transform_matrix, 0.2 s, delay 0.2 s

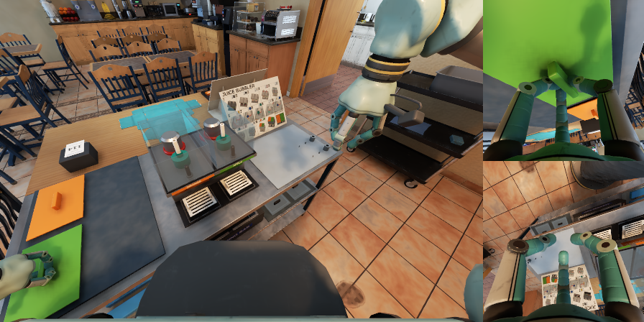R 416 -248 365, 0 0 -100, 29 96 0, 27, tips 0 -22 146, 19 10 146, -18 11 146. L 205 594 39, 29 19 -94, -55 84 0, 8, tips 0 16 146, 6 -8 143, -6 -8 143. Base. Camera 104 1 617, 70 0 -72, 0 -100 0
right matrix: -0.958 0.288 -0.003 0.416 0.288 0.958 -0.002 -0.248 0.003 -0.003 -1.000 0.365; gripper: 0.027; thumb: 0.000 -0.022 0.146; index: 0.019 0.010 0.146; middle: -0.018 0.011 0.146
left matrix: -0.787 -0.545 0.287 0.205 -0.513 0.838 0.186 0.594 -0.342 -0.001 -0.940 0.039; gripper: 0.008; thumb: 0.000 0.016 0.146; index: 0.006 -0.008 0.143; middle: -0.006 -0.008 0.143
base: 0.000 0.000 0.000

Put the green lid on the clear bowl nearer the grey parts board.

right matrix: -0.958 0.288 -0.003 0.415 0.288 0.958 -0.001 -0.248 0.003 -0.002 -1.000 0.365; gripper: 0.028; middle: -0.019 0.011 0.146
left matrix: -0.787 -0.545 0.289 0.205 -0.512 0.839 0.184 0.595 -0.343 -0.003 -0.939 0.054; gripper: 0.006; thumb: 0.000 -0.008 0.132; index: -0.009 0.011 0.129; middle: 0.008 0.010 0.130
